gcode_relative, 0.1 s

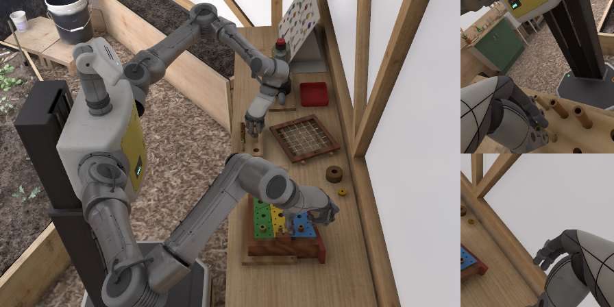R 612 -383 342, 0 0 -100, 94 34 0, 66, tips 12 10 134, 25 92 135, 7 92 135, -11 43 71. L 490 248 84, 0 0 -100, 57 82 1, 5, tips 16 -38 135, 26 -58 135, 7 -62 136, -11 -44 72. Base. Camera 517 -1117 1268, -7 73 -69, 100 3 -7

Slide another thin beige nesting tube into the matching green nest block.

T1 G91 G1 X0.0 Y0.0 Z0.0 A0.0 B0.0 C0.0 S65.8
T2 G91 G1 X0.0 Y0.0 Z0.0 A0.0 B0.0 C0.0 S0.0
T2 M100 (thumb) 0.5 -3.1 -1.1
T2 M100 (index) -0.1 1.6 -0.5
T2 M100 (middle) -0.5 1.9 -0.6
